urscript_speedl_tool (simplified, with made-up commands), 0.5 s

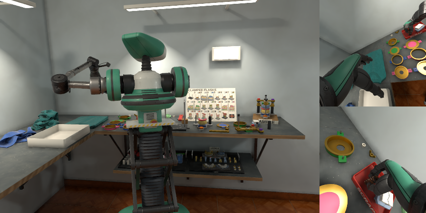R -173 481 2158, 0 100 -1, -25 0 97, 16, tips 16 29 124, 24 59 125, 7 61 125, -10 43 56, -22 42 51. L -464 188 1810, -1 100 -1, 16 0 -99, 96, tips 15 12 123, 21 -106 124, 4 -106 125, -13 -107 122, -28 -104 102. Base. Camera 523, -1 19 98, 100 3 0

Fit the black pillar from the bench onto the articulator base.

right: speedl(in_tool([-0.004, -0.005, -0.046, 0.00, 0.00, 0.02]), a=5)
right: rq_move(128)
right: set_thumb([-0.002, -0.036, 0.000])
right: set_index([0.000, 0.043, 0.000])
right: set_middle([0.000, 0.039, 0.000])
right: set_ring([0.000, -0.002, 0.008])
right: set_little([-0.001, -0.002, 0.006])
left: speedl(in_tool([0.000, 0.000, 0.000, 0.00, 0.00, 0.00]), a=5)
left: rq_move(0)
left: set_thumb([0.000, 0.000, 0.000])
left: set_index([0.000, 0.000, 0.000])
left: set_middle([0.000, 0.000, 0.000])
left: set_ring([0.000, 0.000, 0.000])
left: set_little([0.000, 0.000, 0.000])
set_base([0.000, 0.000, 0.000])
